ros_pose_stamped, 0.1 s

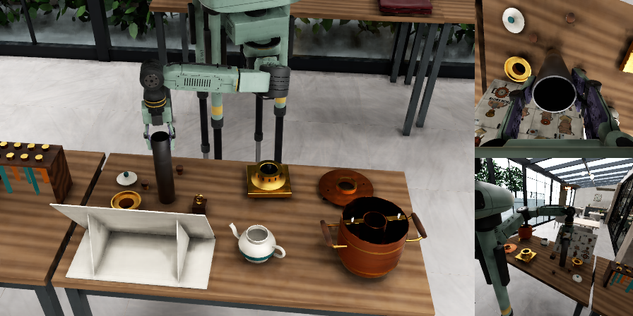R 501 -438 246, 0 0 -100, 17 99 0, 56. Base. Camera 1785 -616 1243, -73 24 -64, 32 95 0
pose: {position: {x: 0.5005, y: -0.4385, z: 0.2455}, orientation: {x: 0.083, y: 0.997, z: 0.000, w: 0.000}}
gripper: {position: 0.0559}
base: {forward: 0.0000, left: 0.0000, turn_left: 0.000}

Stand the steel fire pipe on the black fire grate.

pose: {position: {x: 0.5005, y: -0.4385, z: 0.2588}, orientation: {x: 0.083, y: 0.997, z: -0.001, w: 0.001}}
gripper: {position: 0.0463}
